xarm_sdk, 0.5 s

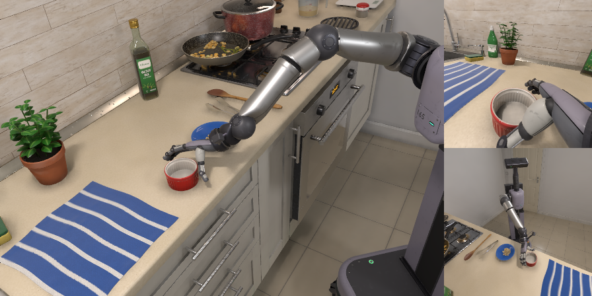R 745 -95 34, 56 41 -72, 66 -75 8, 81, tips 13 -32 89, 17 110 90, 4 110 91, -10 111 88. Camera 743 708 695, -11 -79 -60, -98 19 -8
arm.set_servo_cartesian([745.3, -94.6, 33.9, 173.6, -44.0, 45.5])
arm.set_gripper_position(850)
arm.move_thumb(12.8, -31.5, 89.0)
arm.move_index(17.5, 110.1, 89.6)
arm.move_middle(3.5, 110.3, 90.7)
arm.move_ring(-10.2, 110.9, 88.0)

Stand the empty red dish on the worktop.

arm.set_servo_cartesian([707.6, -122.7, 107.9, 173.6, -44.0, 45.5])
arm.set_gripper_position(847)
arm.move_thumb(13.1, -31.8, 89.2)
arm.move_index(17.4, 110.2, 89.6)
arm.move_middle(3.8, 110.5, 90.5)
arm.move_ring(-10.1, 110.3, 88.4)
